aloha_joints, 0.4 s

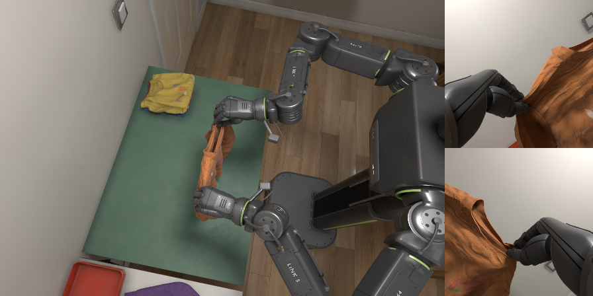R joints 83 21 -78 107 17 -82 75, 600 24 467, 56 8 -83, 82 11 56, 0, tips 20 33 105, 18 45 106, 4 35 103, -11 39 103, -23 40 92. L joints 77 66 -72 117 35 -49 63, 601 231 453, 52 -15 -84, -84 8 -53, 0, tips 13 -33 105, 18 -44 106, 4 -40 105, -11 -38 102, -23 -40 92. Torso joints 856. Base. Camera 565 366 1155, 1 -36 -93, -98 -19 7
[1.343, 1.148, -1.250, 2.041, 0.610, -0.850, 1.101, 0.00, 0.013, -0.033, 0.105, 0.018, -0.044, 0.106, 0.004, -0.040, 0.105, -0.011, -0.038, 0.102, -0.023, -0.040, 0.092, 1.446, 0.373, -1.355, 1.870, 0.304, -1.424, 1.313, 0.00, 0.020, 0.033, 0.105, 0.018, 0.045, 0.106, 0.004, 0.035, 0.103, -0.011, 0.039, 0.103, -0.023, 0.040, 0.092, 0.856, 0.000, 0.000, 0.000]

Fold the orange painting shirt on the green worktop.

[1.345, 1.149, -1.249, 2.040, 0.610, -0.855, 1.100, 0.00, 0.016, -0.060, 0.093, 0.016, -0.027, 0.098, 0.004, -0.034, 0.101, -0.011, -0.038, 0.102, -0.023, -0.040, 0.092, 1.452, 0.379, -1.364, 1.866, 0.327, -1.412, 1.333, 0.01, 0.015, 0.056, 0.094, 0.016, 0.027, 0.099, 0.004, 0.033, 0.102, -0.011, 0.039, 0.102, -0.023, 0.040, 0.092, 0.855, 0.000, 0.000, 0.000]
